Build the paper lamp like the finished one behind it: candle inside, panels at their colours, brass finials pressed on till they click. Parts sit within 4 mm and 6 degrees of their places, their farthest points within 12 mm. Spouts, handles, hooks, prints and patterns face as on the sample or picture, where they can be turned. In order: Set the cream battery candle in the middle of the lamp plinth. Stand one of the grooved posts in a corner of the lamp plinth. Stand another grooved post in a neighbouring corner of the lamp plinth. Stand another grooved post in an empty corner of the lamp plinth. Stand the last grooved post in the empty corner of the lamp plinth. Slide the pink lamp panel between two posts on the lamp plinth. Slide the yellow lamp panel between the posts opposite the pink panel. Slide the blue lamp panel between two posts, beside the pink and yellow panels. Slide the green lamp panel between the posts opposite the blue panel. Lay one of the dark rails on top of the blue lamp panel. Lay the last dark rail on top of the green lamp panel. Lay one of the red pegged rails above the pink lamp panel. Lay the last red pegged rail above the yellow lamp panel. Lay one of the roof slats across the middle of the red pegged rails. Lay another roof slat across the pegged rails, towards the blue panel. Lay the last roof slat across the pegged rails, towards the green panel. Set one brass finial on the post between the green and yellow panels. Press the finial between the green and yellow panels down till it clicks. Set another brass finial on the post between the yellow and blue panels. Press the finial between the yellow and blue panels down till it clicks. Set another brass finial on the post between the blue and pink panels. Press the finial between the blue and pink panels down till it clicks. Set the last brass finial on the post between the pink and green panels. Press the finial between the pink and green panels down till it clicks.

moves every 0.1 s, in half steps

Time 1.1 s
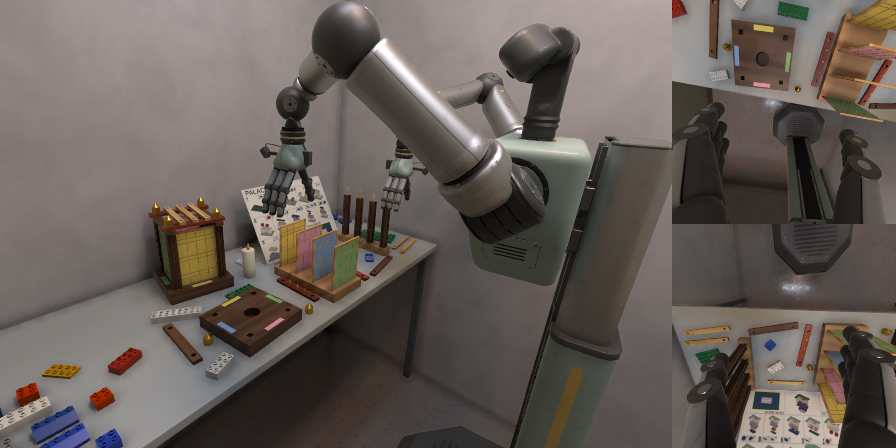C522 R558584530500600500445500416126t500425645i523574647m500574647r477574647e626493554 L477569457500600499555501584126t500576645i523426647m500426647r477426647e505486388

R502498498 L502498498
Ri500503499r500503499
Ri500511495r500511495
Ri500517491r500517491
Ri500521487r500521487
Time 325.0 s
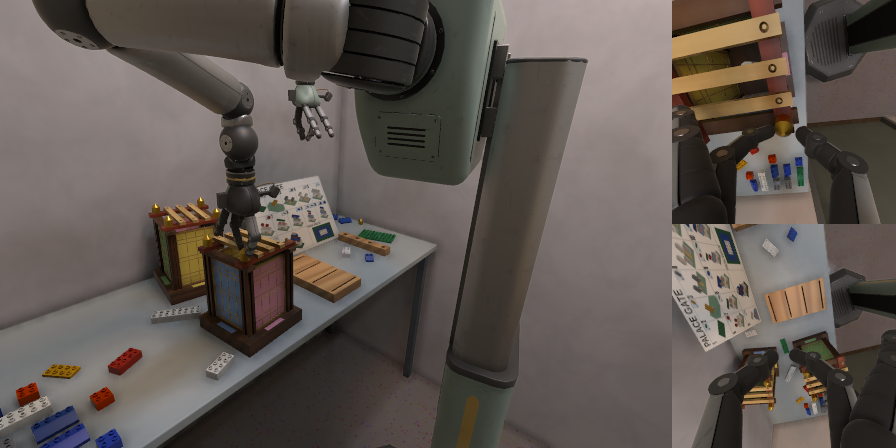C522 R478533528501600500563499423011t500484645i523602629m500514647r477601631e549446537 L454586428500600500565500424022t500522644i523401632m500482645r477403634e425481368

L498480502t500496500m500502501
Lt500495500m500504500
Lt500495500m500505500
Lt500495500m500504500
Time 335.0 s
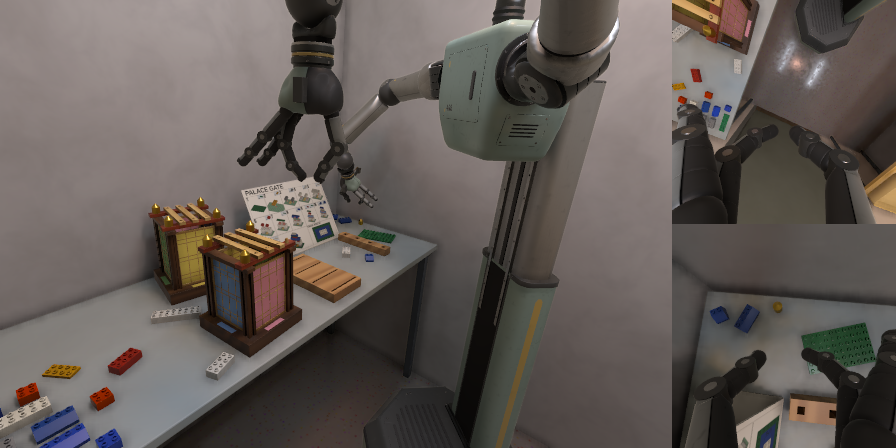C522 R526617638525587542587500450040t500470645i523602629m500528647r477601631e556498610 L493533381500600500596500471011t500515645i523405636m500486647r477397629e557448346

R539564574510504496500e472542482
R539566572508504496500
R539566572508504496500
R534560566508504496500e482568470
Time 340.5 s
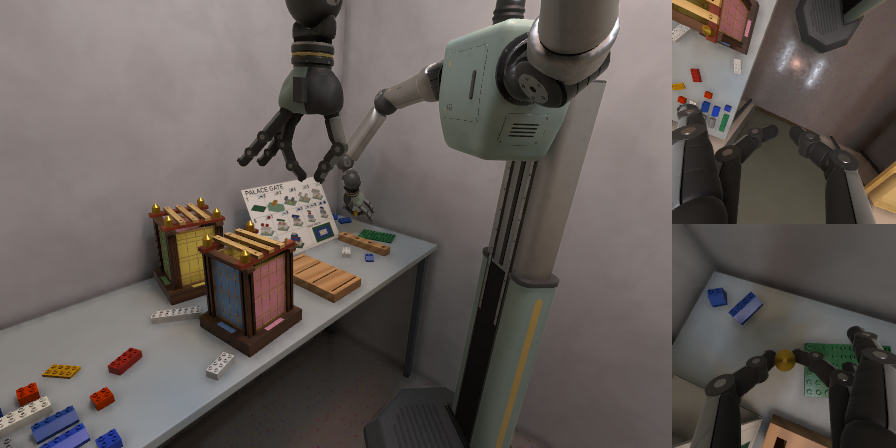C522 R528630634514581557597500476014t500484643i523577645m500516646r477578645e552507606 L493533381500600500596500471011t500515645i523405636m500486647r477397629e557448346

R475466400498464500500e492482500
R475468400498462500500e490488498
R475470404500462500500e486494496
R477470406500464500500
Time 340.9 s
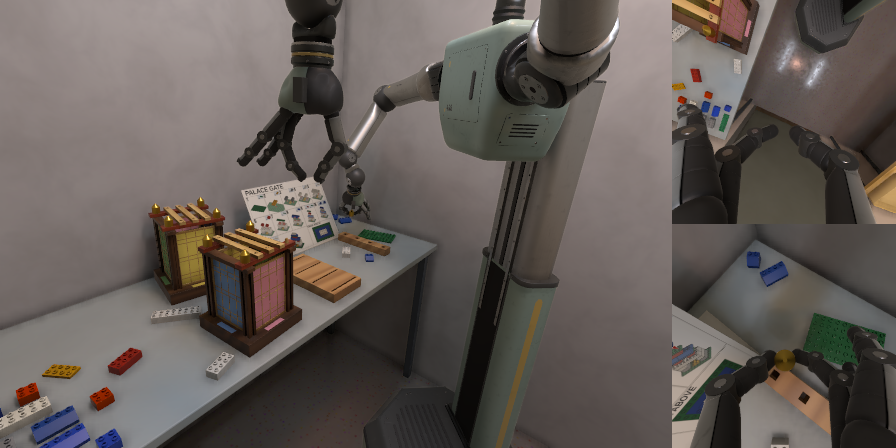C522 R521624613498581558600500504014t500484643i523577645m500516646r477578645e551504607 L493533381500600500596500471011t500515645i523405636m500486647r477397629e557448346

R475470410498464500500
R477470412498464498500
R479472414500462500500
R479474414500462500500
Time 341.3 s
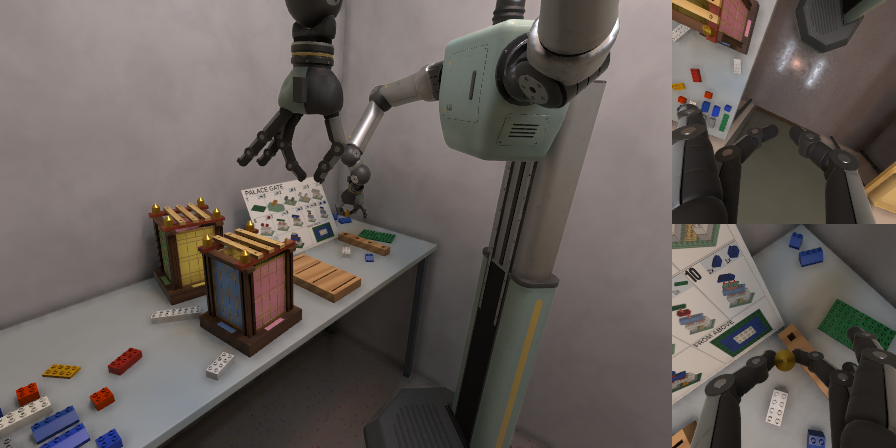C522 R516618594482582555595500531014t500484643i523577645m500516646r477578645e546504604 L493533381500600500596500471011t500515645i523405636m500486647r477397629e557448346

R479474416500464500500
R477474418500464500500
R479474418500462500500e460504474
R479474418498462500500e460500472
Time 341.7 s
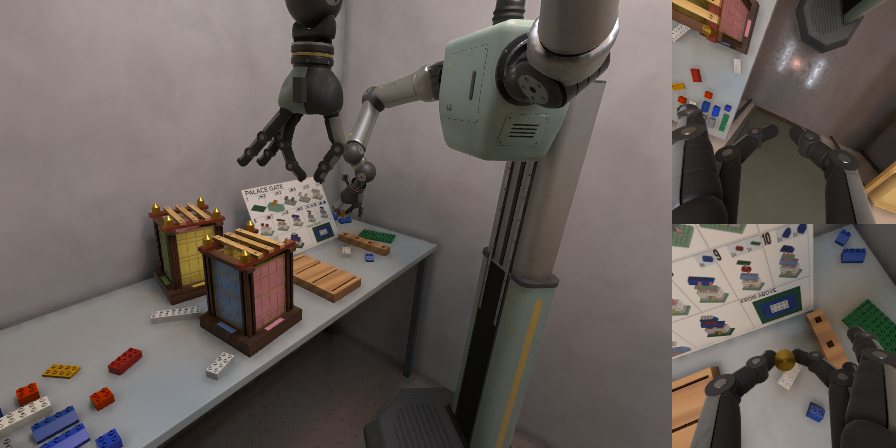C522 R510612576468582548582499557014t500484643i523577645m500516646r477578645e539506600 L493533381500600500596500471011t500515645i523405636m500486647r477397629e557448346

R479474420500464500500e458504470
R479472420500464500500e460504468
R481474420500462498500
R479476420500462500500
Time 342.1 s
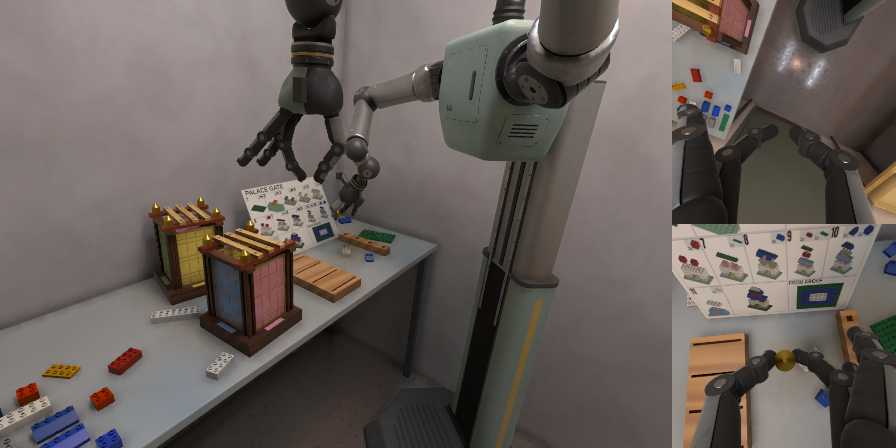C522 R505607558457582537563499577014t500484643i523577645m500516646r477578645e531506593 L493533381500600500596500471011t500515645i523405636m500486647r477397629e557448346

R479474420500464500500
R479474418500464500500
R479474420500464500500
R479474420498462500500t500526486m500458472
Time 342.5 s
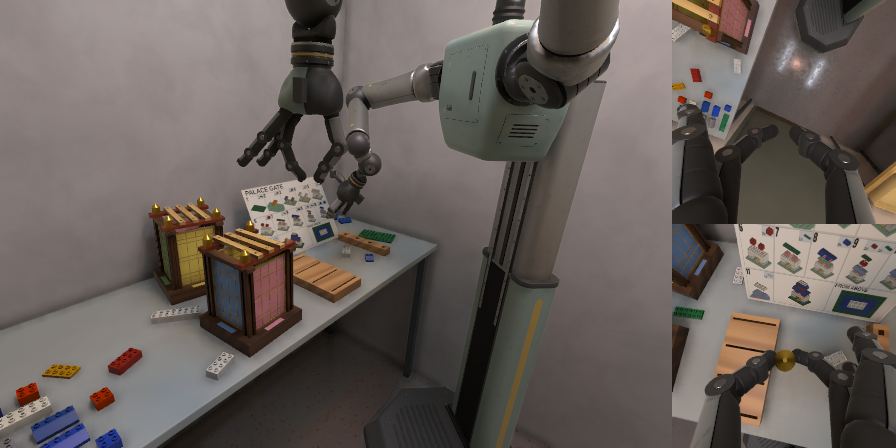C522 R500602541449582524540499592014t500484643i523577645m500516646r477578645e523506586 L493533381500600500596500471011t500515645i523405636m500486647r477397629e557448346

R479474418498462500500e480480482
R479472418500462500500
R477472416500462500500
R477474416500464498500
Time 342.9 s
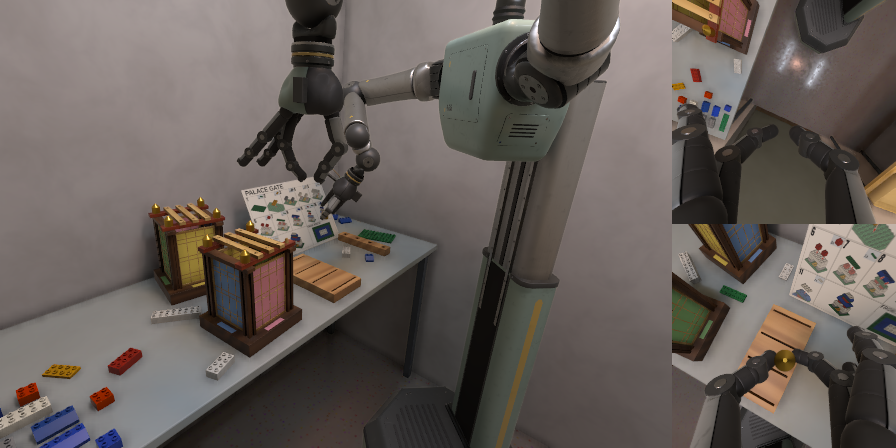C522 R494597522444583508512498599014t500484643i523577645m500516646r477578645e519503582 L493533381500600500596500471011t500515645i523405636m500486647r477397629e557448346

R477474414500464500500
R477474412498462500500
R477472412498462500500
R475472410500464500500
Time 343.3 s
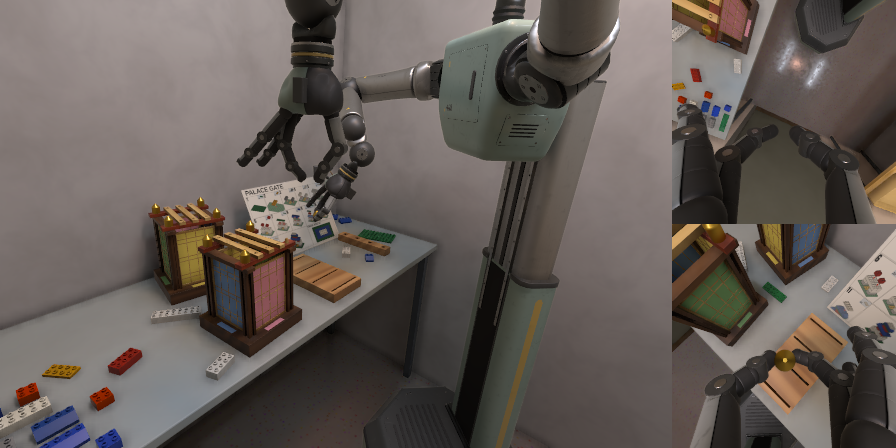C522 R488591503444583493485498599014t500484643i523577645m500516646r477578645e514500577 L493533381500600500596500471011t500515645i523405636m500486647r477397629e557448346

R473474406500462500500e474478462
R471472402500462500500e476482460
R471472400500464500500e474486456
R471474398498464498500e478488452
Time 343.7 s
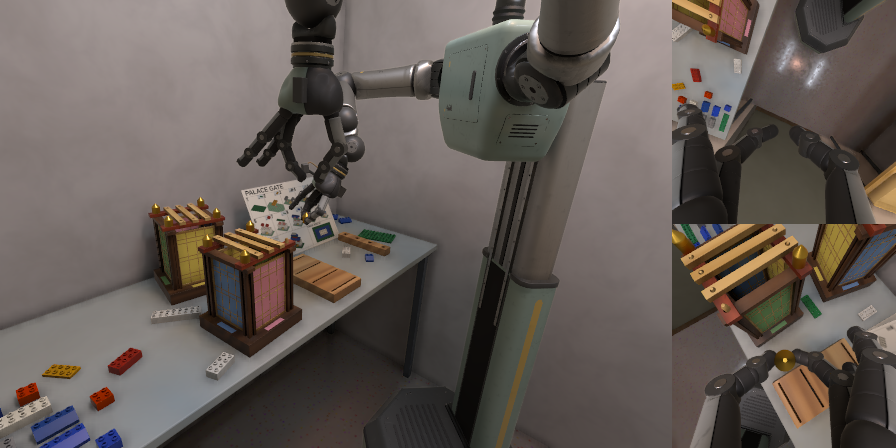C522 R482586481449583479458498591014t500484643i523577645m500516646r477578645e508496567 L493533381500600500596500471011t500515645i523405636m500486647r477397629e557448346

R471478398498466498500e476488450
R473482404500470500500
R477488420500476500500
R484496438498482500500
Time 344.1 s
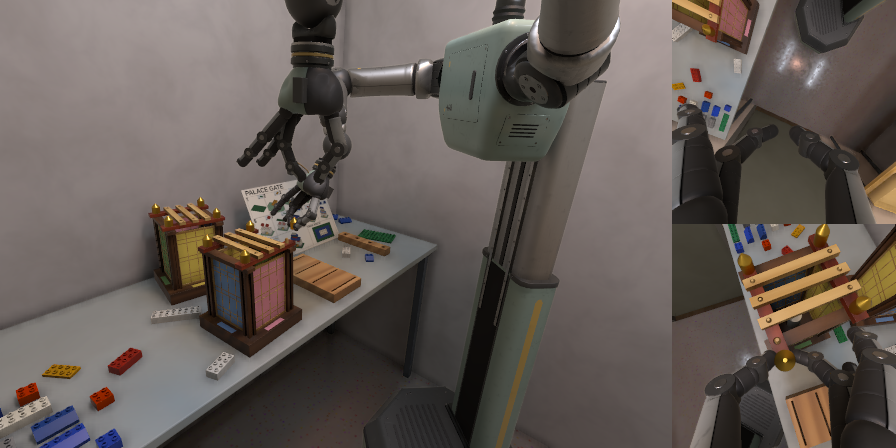C522 R476583461455584469440498580014t500484643i523577645m500516646r477578645e503494555 L493533381500600500596500471011t500515645i523405636m500486647r477397629e557448346

R488504458498488500500
R494510474500490500500
R498506490
R502502500
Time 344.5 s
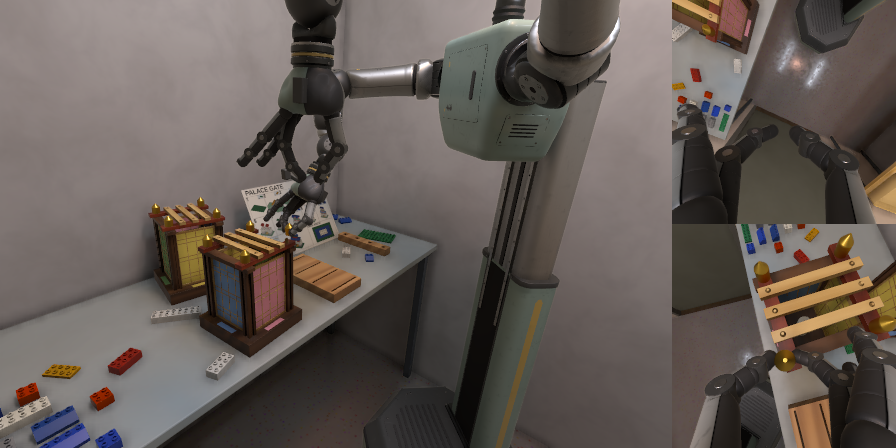C522 R474585456457584466436498576014t500484643i523577645m500516646r477578645e502495551 L493533381500600500596500471011t500515645i523405636m500486647r477397629e557448346

hold
hold
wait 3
R502498504
hold
